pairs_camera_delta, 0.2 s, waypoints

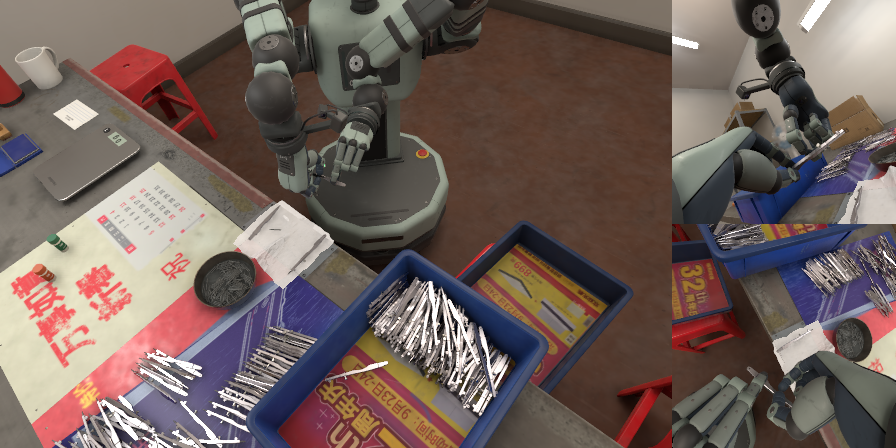R -29 -85 739, 43 -4 90, -29 94 19, 0, tips 15 31 91, 16 46 92, 6 38 54, -9 34 49. L -1 -81 736, -34 94 4, -2 -5 100, 0, tips 12 -34 105, 14 -46 106, 5 -37 55, -9 -34 50. Camera 1348, -12 -59 -80

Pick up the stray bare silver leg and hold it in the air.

R: position x=+0 y=+0 z=-1 rotation rx=-0.2 ry=-0.1 rz=+0.0 grip=+2 thumb thumb_x=+0 thumb_y=-4 thumb_z=+0 index index_x=-1 index_y=+5 index_z=+0 middle middle_x=+0 middle_y=-1 middle_z=+3 ring ring_x=+0 ring_y=+0 ring_z=+3 | L: position x=+0 y=+0 z=-1 thumb thumb_x=+1 thumb_y=-11 thumb_z=-4 index index_x=+1 index_y=+11 index_z=-4 middle middle_x=+0 middle_y=+0 middle_z=-1 ring ring_x=+0 ring_y=-1 ring_z=-1
